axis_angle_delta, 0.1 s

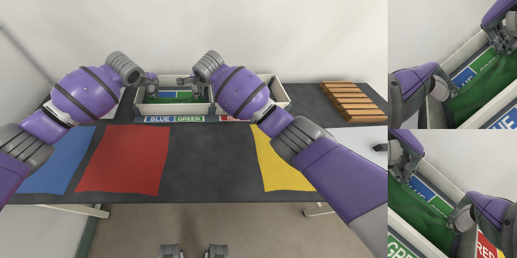R 650 -7 41, 3 0 -100, 99 17 3, 0, tips 17 38 124, 21 51 126, 3 46 124, -13 47 121. L 647 164 42, 3 0 -100, -99 13 -3, 0, tips 16 -43 123, 22 -52 126, 7 -49 124, -12 -47 122. Base. Head 0 54. Camera 170 0 468, 58 0 -81, 0 -100 0

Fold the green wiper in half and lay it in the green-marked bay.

right position: 1.1 0.0 -0.8; rotation: 0.13 -0.99 -0.01 1.8; thumb: 0.3 3.5 -1.8; index: -0.3 -2.6 -1.3; middle: 0.3 -0.9 -0.5
left position: 1.0 0.0 -0.9; rotation: -0.29 -0.96 0.00 1.7; thumb: 0.3 -3.2 -1.8; index: -0.3 2.4 -1.2; middle: -0.1 0.9 -0.5; ring: 0.0 0.0 0.0
base: 0.0 0.0 0.0
